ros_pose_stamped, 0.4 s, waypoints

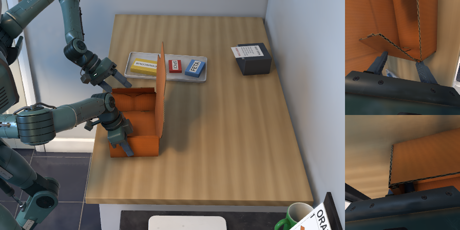R 525 -100 27, 37 1 -93, -6 100 -1, 9. L 483 131 99, 72 -12 -68, -62 33 -71, 70. Base. Camera 627 -1321 1187, 2 77 -64, 100 0 3
right_pose: {position: {x: 0.5247, y: -0.1000, z: 0.0269}, orientation: {x: -0.033, y: 0.982, z: 0.000, w: 0.188}}
right_gripper: {position: 0.0089}
left_pose: {position: {x: 0.4833, y: 0.1306, z: 0.0988}, orientation: {x: -0.512, y: 0.762, z: -0.271, w: 0.290}}
left_gripper: {position: 0.0702}
base: {forward: 0.0000, left: 0.0000, turn_left: 0.000}

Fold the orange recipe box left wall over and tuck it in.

right_pose: {position: {x: 0.5250, y: -0.0996, z: 0.0264}, orientation: {x: -0.032, y: 0.982, z: -0.007, w: 0.188}}
right_gripper: {position: 0.0000}
left_pose: {position: {x: 0.4813, y: 0.1028, z: 0.0729}, orientation: {x: -0.222, y: 0.930, z: -0.070, w: 0.284}}
left_gripper: {position: 0.0701}
